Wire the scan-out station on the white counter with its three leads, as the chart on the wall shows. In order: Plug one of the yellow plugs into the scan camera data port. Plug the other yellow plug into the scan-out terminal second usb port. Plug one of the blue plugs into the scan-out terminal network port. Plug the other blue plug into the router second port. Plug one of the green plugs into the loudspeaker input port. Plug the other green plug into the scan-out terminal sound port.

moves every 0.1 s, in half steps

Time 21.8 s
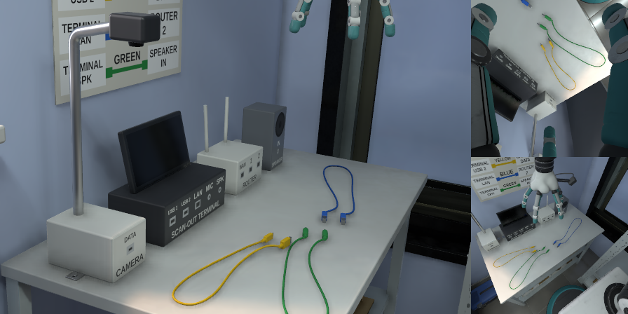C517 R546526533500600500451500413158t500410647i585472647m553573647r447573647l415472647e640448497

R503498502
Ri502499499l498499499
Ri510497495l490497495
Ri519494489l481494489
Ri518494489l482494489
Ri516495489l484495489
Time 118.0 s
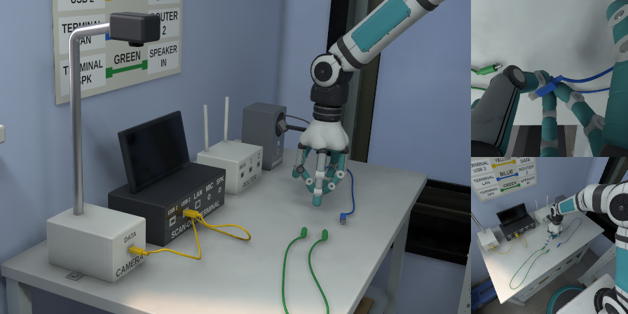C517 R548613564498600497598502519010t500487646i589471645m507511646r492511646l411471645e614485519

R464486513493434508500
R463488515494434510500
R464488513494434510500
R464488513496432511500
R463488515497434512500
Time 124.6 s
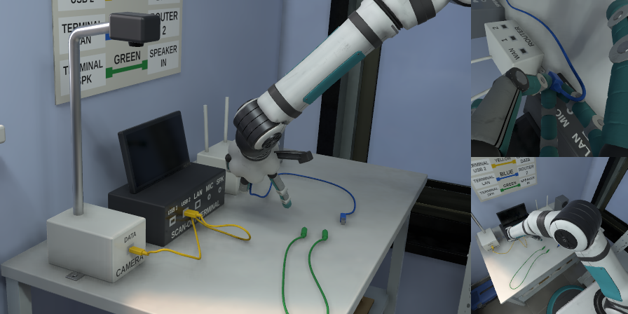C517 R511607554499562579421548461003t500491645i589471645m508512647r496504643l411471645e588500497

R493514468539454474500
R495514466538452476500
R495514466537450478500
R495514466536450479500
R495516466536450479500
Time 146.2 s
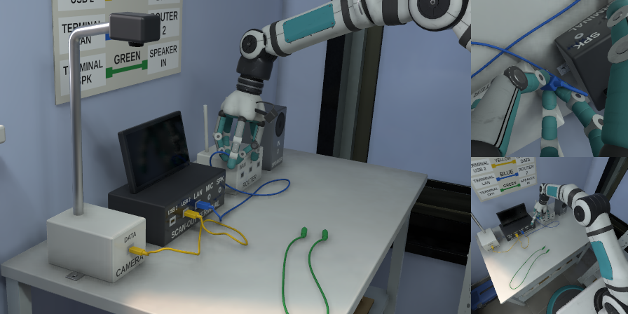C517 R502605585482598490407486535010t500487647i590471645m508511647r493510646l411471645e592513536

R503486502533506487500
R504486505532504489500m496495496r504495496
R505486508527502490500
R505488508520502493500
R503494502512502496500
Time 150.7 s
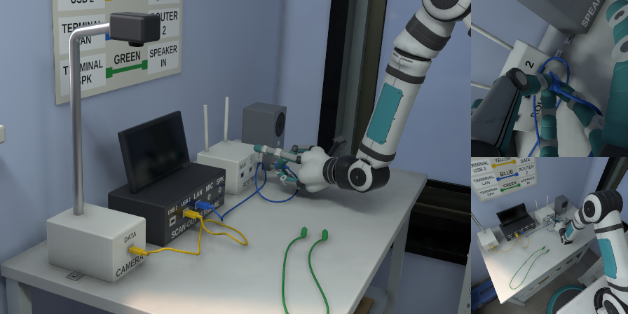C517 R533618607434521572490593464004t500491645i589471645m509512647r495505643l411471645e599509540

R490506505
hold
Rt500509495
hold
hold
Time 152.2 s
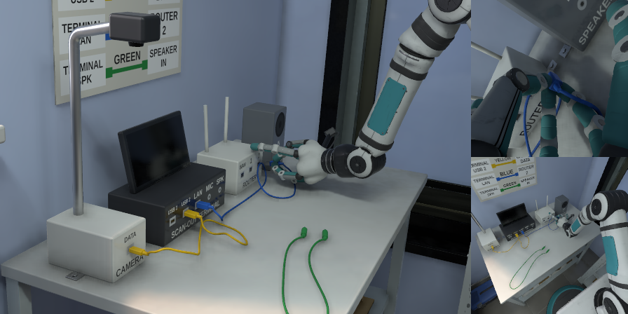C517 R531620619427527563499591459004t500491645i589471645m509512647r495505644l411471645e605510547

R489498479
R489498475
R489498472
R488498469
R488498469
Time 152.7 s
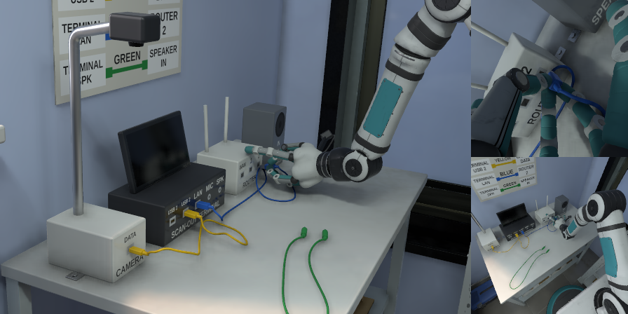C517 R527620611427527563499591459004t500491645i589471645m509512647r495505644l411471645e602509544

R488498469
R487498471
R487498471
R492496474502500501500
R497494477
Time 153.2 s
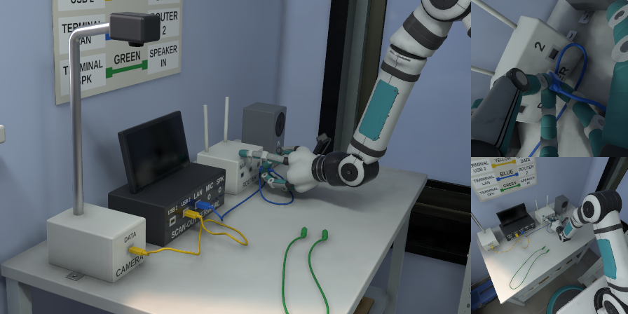C517 R524620604427527563499592460004t500491645i589471645m509512647r495505644l411471645e599509539

R505494487502500504500
R515494498501500505500
R521496515501500505500
R522494530501500505500
R518498532
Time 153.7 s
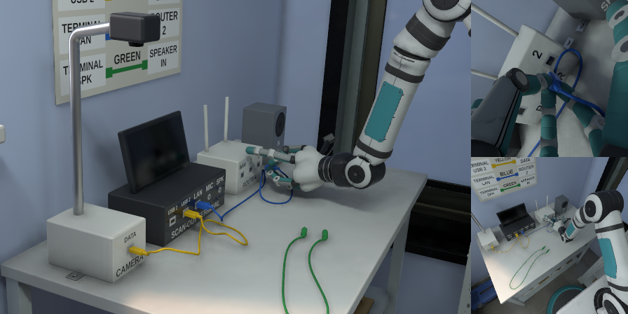C517 R527619606426523564495592461004t500491645i589471645m509512647r495505644l411471645e600509541

R512498526502500501500
R508498514
hold
hold
hold
R499494502
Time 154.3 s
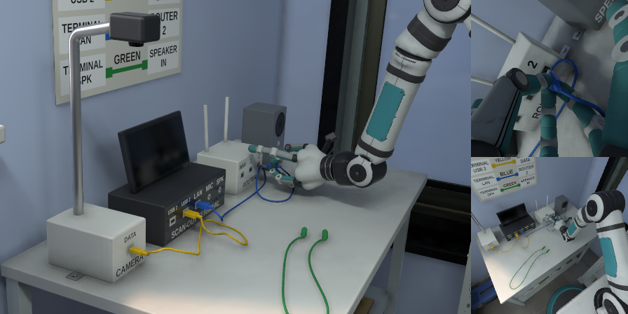C517 R529618609426522564495592461004t500491645i589471645m509512647r495505644l411471645e601510543

R496490502496500500500
R492492505494500499500
R490496505492502498500
R493504503486502496500
R497510501483502494500
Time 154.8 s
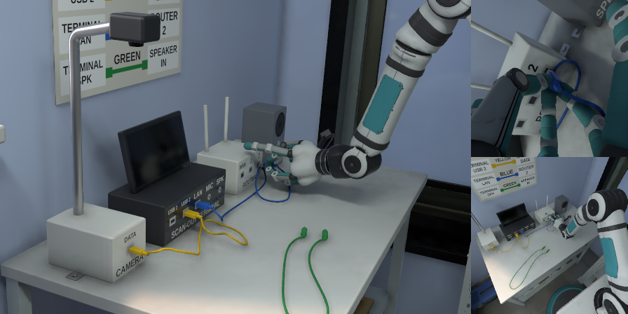C517 R526619611427530562496588453004t500491645i589471645m509512647r495505644l411471645e602508542

R502512501481502493500
R502508501484502495500
R503500499502500501500
R504494498519498504500
R504492498525498505500t500510494m493489493r504496497
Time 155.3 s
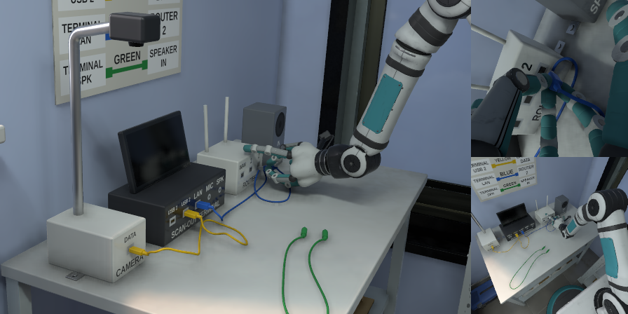C517 R527620611428530562497589454004t500491645i589471645m509512647r495505644l411471645e602508542

R504490498526498507500m493490493r504497497
R504494498519498504500m493489493r504496497
Rm493490493r503497497
Rt500509495
hold
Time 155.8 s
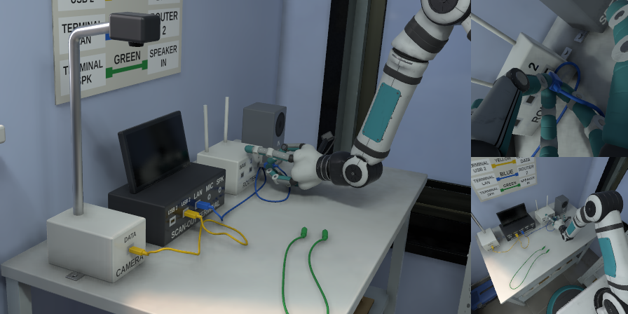C517 R527619610427522564495593464004t500491645i589471645m508512647r495505643l411471645e600511543

hold
R500498500
R497498501
R497498501
R497498501
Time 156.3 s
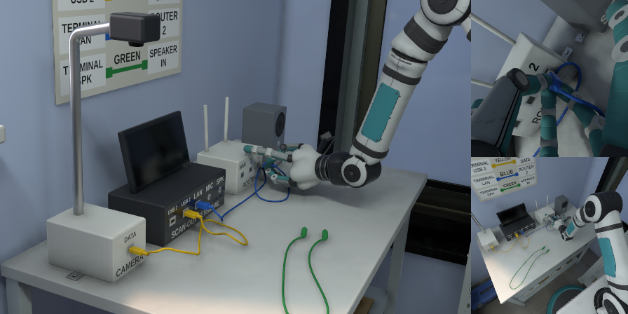C517 R526619611427522564495593463004t500491645i589471645m508512647r495505643l411471645e600511543

R497498501
R499500502
R499500502
R499500502
R498500503t500510494m493489493r504496497
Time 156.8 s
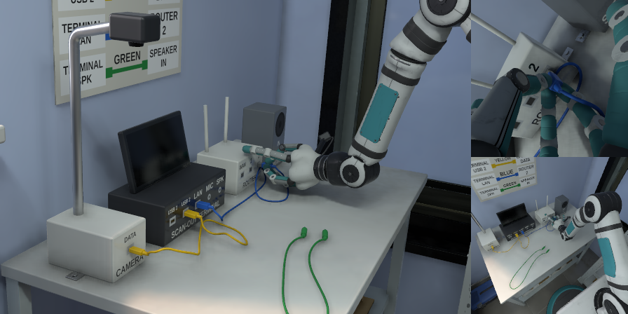C517 R526619611427521564495593464004t500491645i589471645m508512647r495505643l411471645e600511543

R498500503t500511493m492488492r505495496
R498500503t500513492m491487491r506494495
R496500502m491486491
Rt500513492
hold
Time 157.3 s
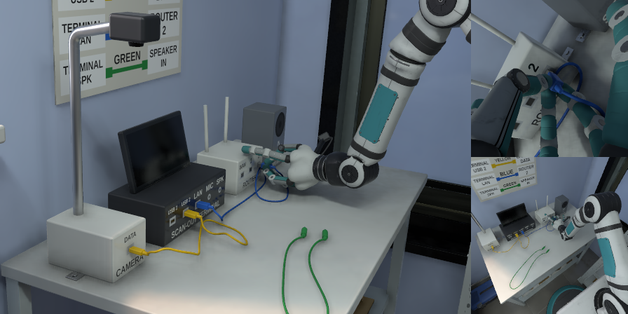C517 R525619611427522564495593463004t500492645i589471645m508513647r495505643l411471645e599512543

hold
R494498506t500519486i501500500m487481485r510489490l499500500
R490496508t500522483m485478483r511486488
R488496512
R488496512r512486488
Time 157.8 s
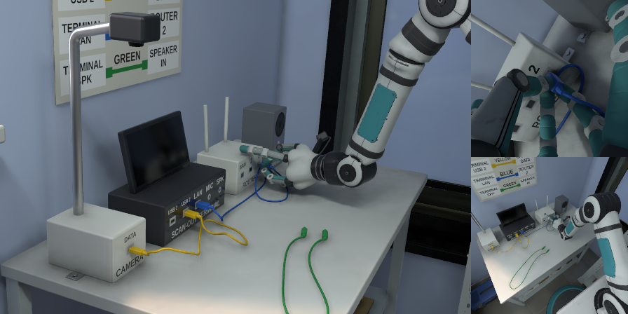C517 R524619612427522564496593463003t500494643i590471645m508514647r494503643l410471645e599512543

R487494513501500503500i499500500l501500500
R484494516
R482494517
R481494519502500501500
hold
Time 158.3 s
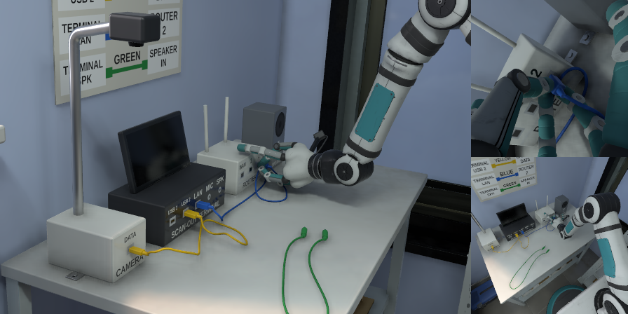C517 R522619613426522564496593463003t500495642i589471645m507515647r492502643l411471645e599513544

R487496513
hold
hold
R497496505
R504498500t500518486i501500500r513488487
R504498500t500511492i507498497m491482488r509493492l494498497
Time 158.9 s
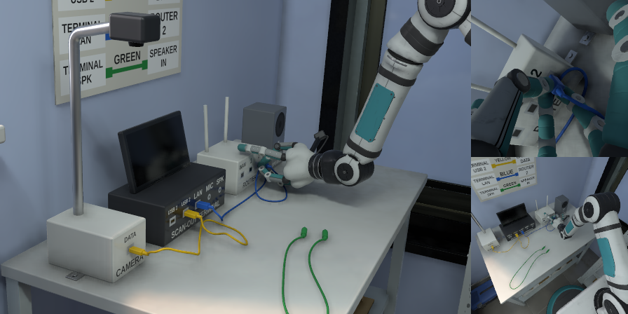C517 R523619613426521564495593463004t500495642i590471645m506515647r492502644l411471645e599512544

R503498499t500496500i515495491m499494495r500505499l484495491
Rt500485504i518494489m506502499r494513503l481494488
Rt500483504i515495489m507503499r493515504l484495489
Rt500486504i510497492m507503500r495513504l489496491
Rt500495501i505498495m507502500r498506501
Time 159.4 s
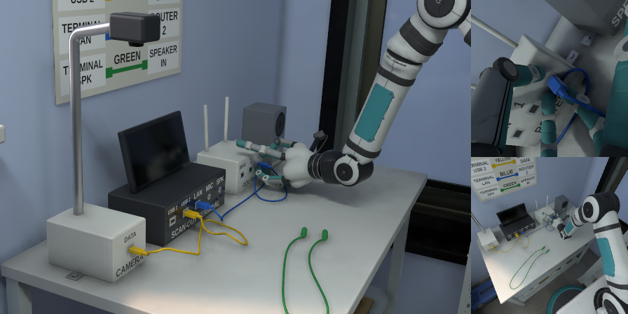C517 R522618613426521564495593464027t500478646i608465634m511518646r487517647l389464631e599512544

Ri502499498r500502500
R506500501499500497500m505501500
R507504504494500487500i503499498m505500500
R510506506489500479500i504499496
R509504505491500483500
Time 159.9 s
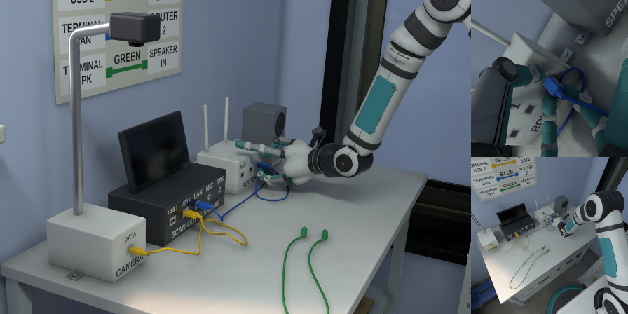C517 R523619614429531563504591460027t500478646i610464631m513517646r487518646l387463629e601509542

Rt500498501i503499497m504501501
hold
Rm503502502
hold
R512498496
R522498490t500498501
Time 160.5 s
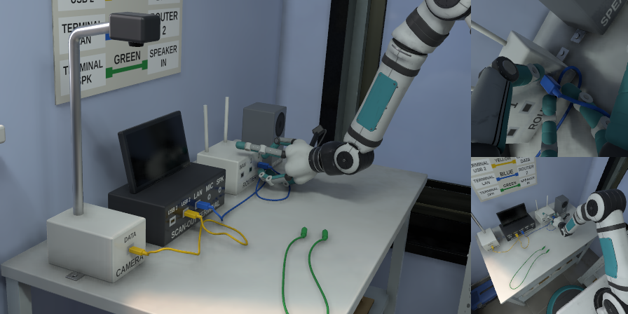C517 R525619613429532563505591459029t500477647i613463629m514517647r487518646l387463629e601508542

R540498480t500500501m501502501
R555498467t500501500
R565494450
R569490436497500501500t500503499m499498499r501499500
R557486432491502504500t500504498m497496498r501499499
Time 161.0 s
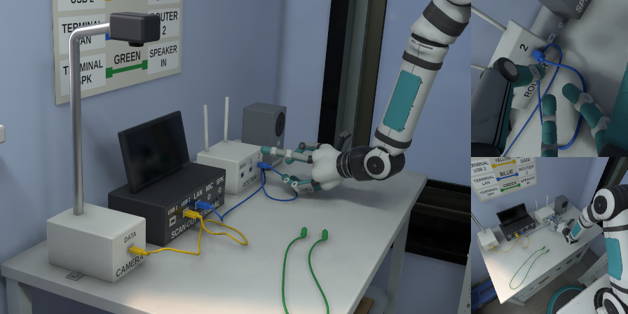C517 R540618601429533562504590457028t500479647i613463629m514518647r487517646l387463629e606502539

R542486430481506505500t500508496i497501503m494493496r504495497l503501503
R525486436465510507500t500501500i501500500m499499499r501500500l499500500
R511486443453514512500t500503499i498501502m497497498r502497499l502501502
R503488448443520513500t500507497i496501504m496495497r504495497l505502504
R498488452439524512500t500510495i493502506m494492496r505492496l507502506
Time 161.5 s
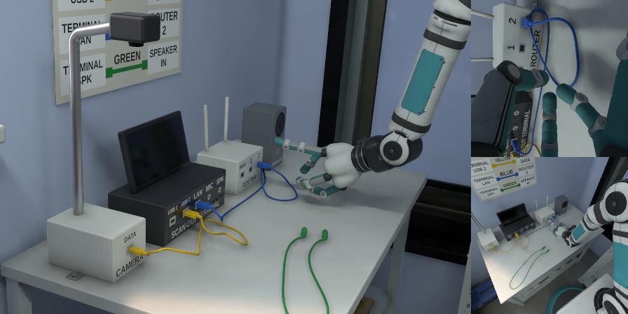C517 R544616584433551555488565425012t500487643i609465633m509512644r491512644l393465635e612490527

R496486453439528512500t500495502i504499496m502503502r498502502l497499498
R496488453440530511500i505498495l495498496
R496488453442534507500l494498495
R496488453441536504500t500497502i502499498l496499497
R495488450444538504500l496499496
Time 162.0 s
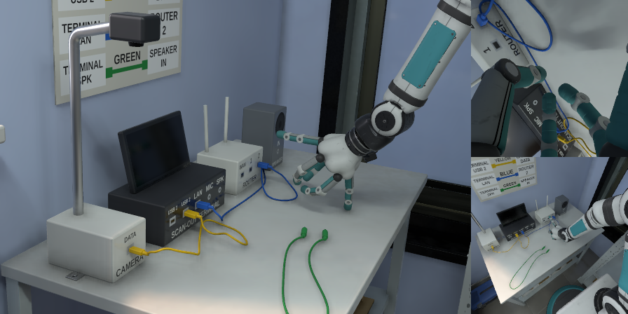C517 R543614570444572540457515411023t500480646i612463629m511516646r488515646l390464632e620481516

R496488453448540501500l497499497
R495488457453540497500
R496490460458538496500l496499496
R495490457459540494500l497499497
R495490455460544490500
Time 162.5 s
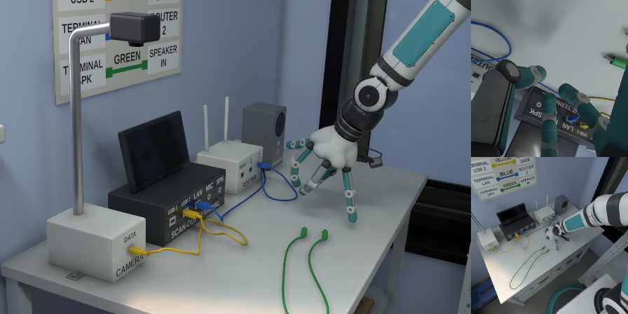C517 R542612558459588525425483436023t500480647i613463629m511516646r488515646l389464631e623478510

R493488454461548488500
R494488452463552485500
R494490452465554481500
R494490452468556479500
R495492455472556476500
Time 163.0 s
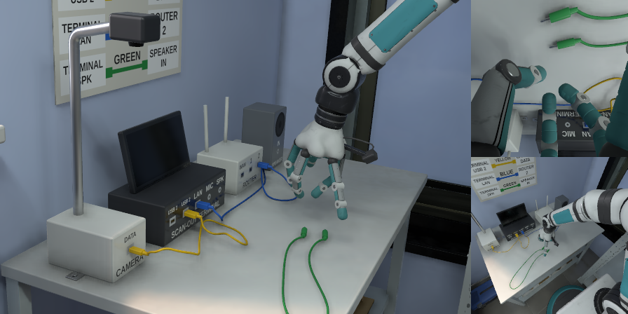C517 R540609544484598509402485488023t500480647i613463629m511516646r488515646l389464631e620479507

R495492457478550478500
R496494465484540481500
R497494477489528484500
R500496488495518490500
hold
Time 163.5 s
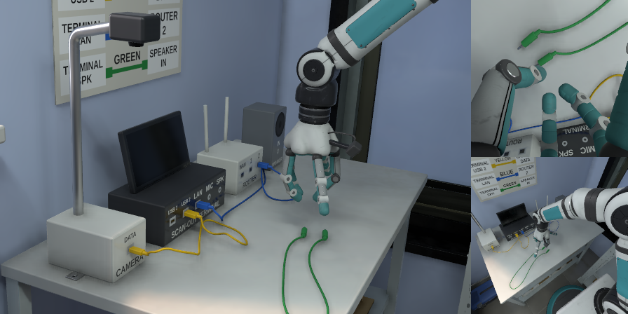C517 R539608537500600501402500518023t500480647i613463629m511516646r488515646l389464631e614482507

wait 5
R503500502
hold
hold
R503498499
R503500499
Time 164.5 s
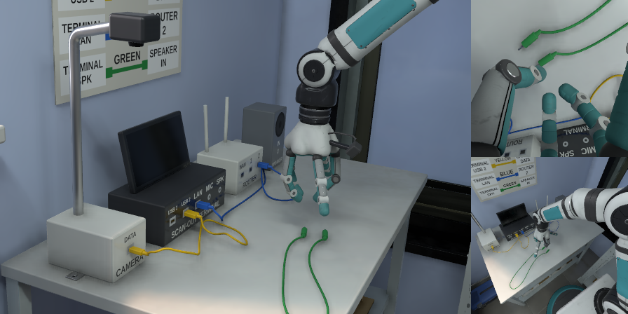C517 R539608537500600500402500518023t500480647i613463629m511516646r488515646l389464631e613482507

R503508499
R502522501
R502540501
R503554499500498500500
R503560499
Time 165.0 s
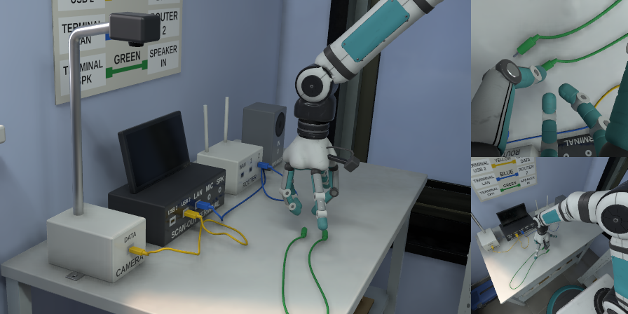C517 R539617537501600500401500517023t500480647i613463629m511516646r488515646l389464631e609485509

R503556499
R503544502499500502500
R503530502
R503516499
R503508499
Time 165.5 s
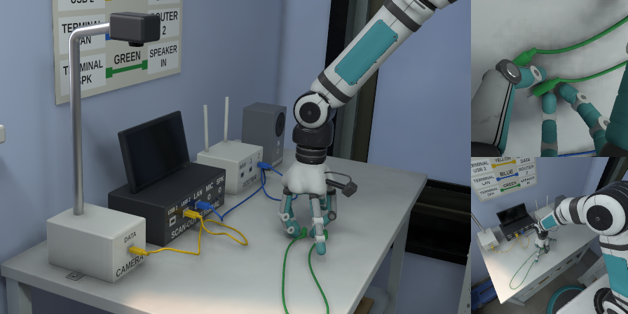C517 R539628537500600500401500517023t500481646i613463629m511516646r488515646l389464631e603489511

Rt500503500m499498500r502498500
Rt500504500m498497500r503497500
Rt500504500
Rt500504500m498497500r503496500
Rt500504500m498497500
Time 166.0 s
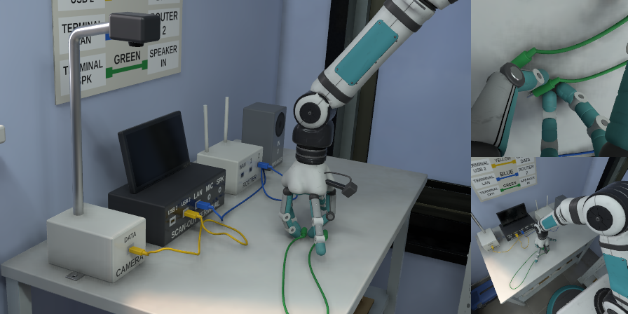C517 R539628537500600500401500517015t500485646i613463629m510513646r491512646l389464631e603490512

Rt500504500m498497500r502497500
Rt500499500m497497500r500501500
Rm497497500
Rt500502499m499499499r501498499l499500499
Rt500510496i497501503m497496497r505493497l501500500
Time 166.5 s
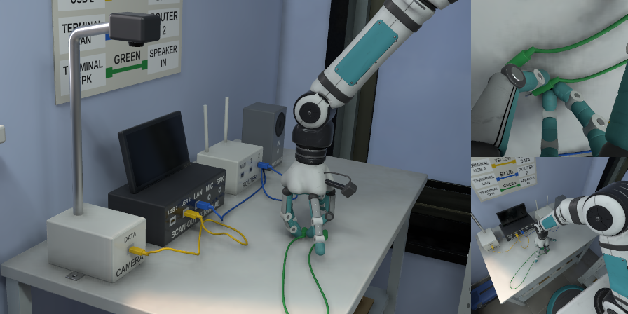C517 R539628537500600500401500517011t500486646i613463629m507510646r492512646l389464631e603490511

R504506500t500516491i494502505m494492493r508489493l504501503
Rt500517490i494502505m492489492r508488492l505502505
Ri494502505l505502504
Ri494502505r508489492l504501503
Rt500515491i494502505l504501503
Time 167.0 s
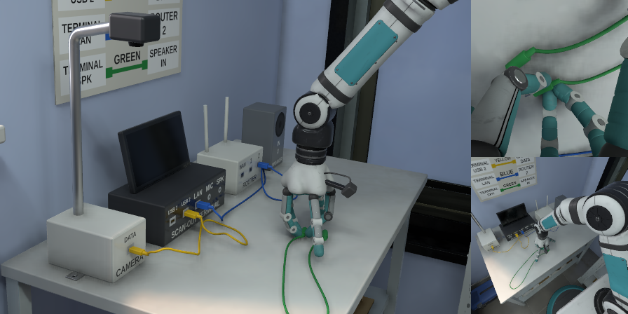C517 R539628537500600500401500517007t500489645i605466636m507510645r493510646l397467638e603490512

Ri494502504l504501503
Ri494502504l502501502
Ri494502504
Ri494502504
R504502500
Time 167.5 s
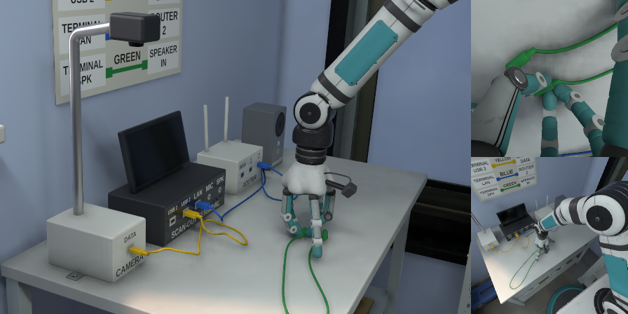C517 R539628537500600500401500517007t500489645i597468641m507510645r493510646l402468641e603490512

R504498500
R503486499
R502468501
R500452504499494502500t500510494m495492495r505492495
R497448510496486502500t500506497i501500499m497495497r503495497
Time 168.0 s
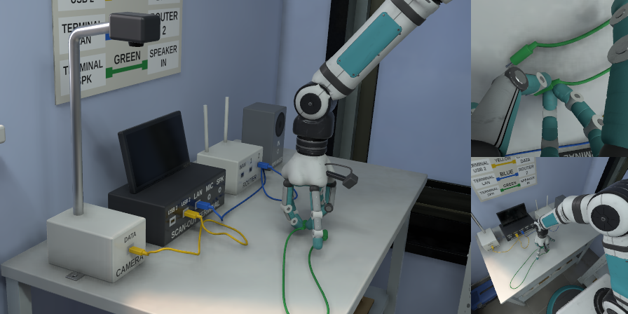C517 R539622537500600500401500515007t500490645i593469644m507510645r493510646l402468641e606487510

R491456515492476505500t500503498i504499498m499497498r501497498l495498497
R484472523489464507500i505499497l494498495
R480484530488454509500t500505497i505499497m498497498r502496498l494498495
R478490533487450513500t500506497i506498496m497496498r503495498l498499498
R478492533487448518500t500507496i504499497m497495497r504495497l502501501
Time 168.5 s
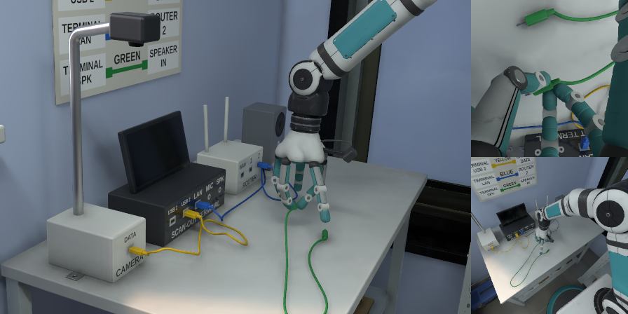C517 R534615543494599489402492480008t500488646i600468640m507510646r493511646l397466637e607488515

R478492533489446519500t500508496i503499498m496495497r504494497l504501503
R478494533491446523500t500509495i502499498m496494496r504493496
R478494533493448526500i500500499m495493496l503501502
R476496532495450527500t500510494m495493495r505492494
R473500530496454526500i496501502m495492495
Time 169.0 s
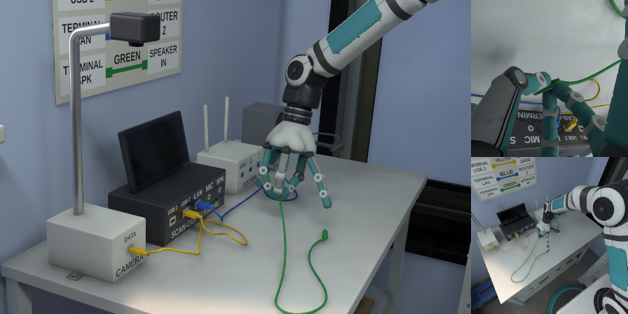C517 R526614552482595475428470437007t500489646i601467638m507510646r493510646l402468640e605492523

R467508527498464522500t500509495i495502503m496494496r505493496l502501501
R461516523500478516500t500505497i497501502m498497498r502496498l501500500
R457518521500488507500t500504498i501500499r502497499l497499498
R454514522501496503500i504499498r502497498l495498497
R455508520
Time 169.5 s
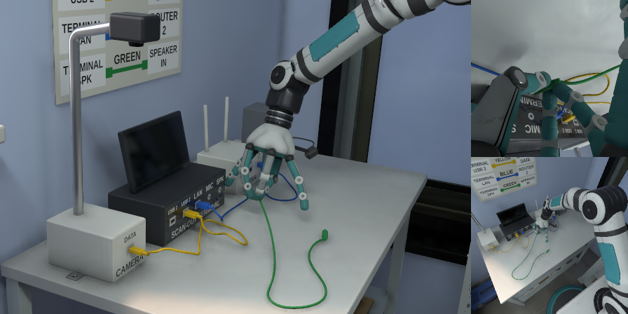C517 R515618559477592470446462425008t500489646i599468639m507510646r493510646l400468639e598502530

R461504519
R469500516l499500499
R479500511
R490500505m498498499
Rt500502499r503498499l501500500
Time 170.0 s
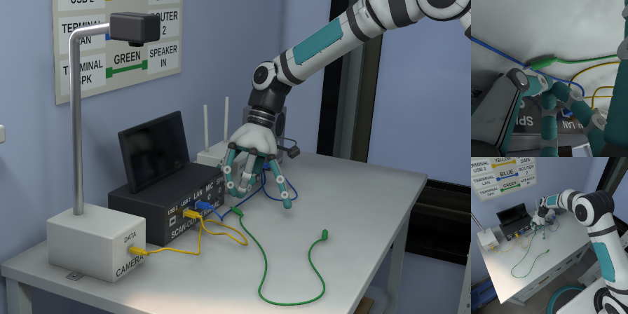C517 R507619562477592470446462425002t500493644i602467638m507507644r493508645l398467638e594508532

R502498501t500498503i511496491m500502502r500501502l489496491
Rt500500503m498500502r502499502
Rm498499501r502498501
Rt500504500m497497500r504496500
R508496498m495495502r505494501l499500499
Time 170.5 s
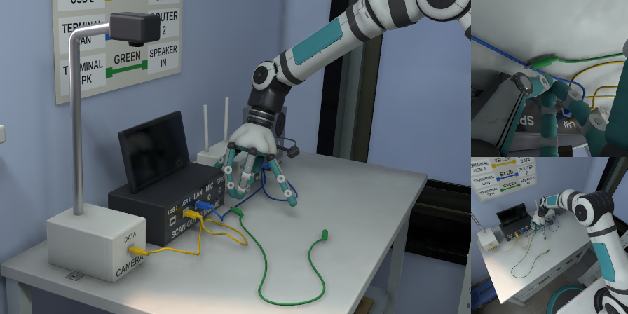C517 R506619562476592470446462425002t500493647i612464630m507507647r493507648l388463629e594508532

R519490492t500501500m495495502r505495501
R533484485t500509496i498501502m493493494r507492494l502501503
R547476477500502500500t500515491i496501504m491490490r512487489l504502504
R550474474500506496500t500512492m493494492r509492492l504501503
R542476474502514489500t500500497i499500500m497500495r502500496l501500500
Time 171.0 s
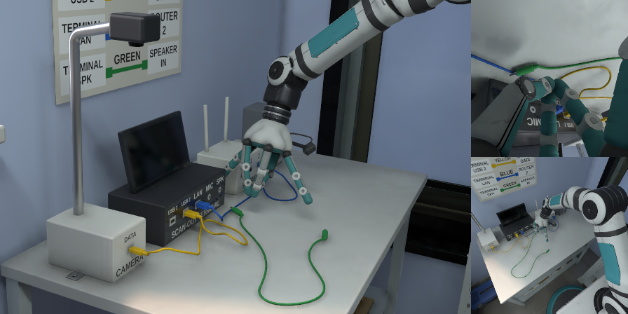C517 R516614558477593471444463426000t500497646i610464632m507506649r494506649l391465632e600499528

R523484477501524482500t500488500i503499497m503507497r495509499l497499497
R504490481503534476500t500485501m504509498r495509498l496499497
R491496483507542474500t500487502l498499499
R486498485510546476500l499500499
R483496485512548477500t500499501i504499496m501501501r499501500
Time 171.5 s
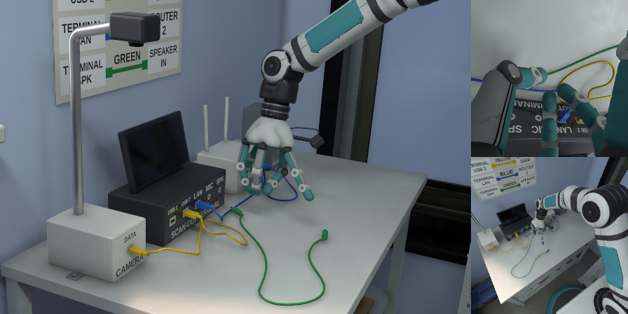C517 R517613553488598482416480449020t500482646i610464632m510515646r489515647l388463630e599496522

R483496485515548479500
R482502487515546483500
R483508490514544488500i502499498r501499500
R483518494512536491500t500504500m498497500r503497500
R482530499510524495500t500505500m497496500r503496500
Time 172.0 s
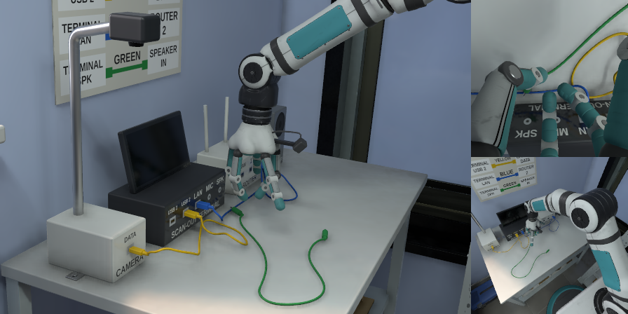C517 R511615550499600497401498487018t500483647i611464631m510514647r490514647l388464629e593500517

R484540504507514497500t500505500m497495500r503495500
R486544508t500505500m496495500r503495500
R490538508t500505500m496495500r504495500
R494528506t500505499m496495499r504495499
R499518502t500506500m495493501r505494501
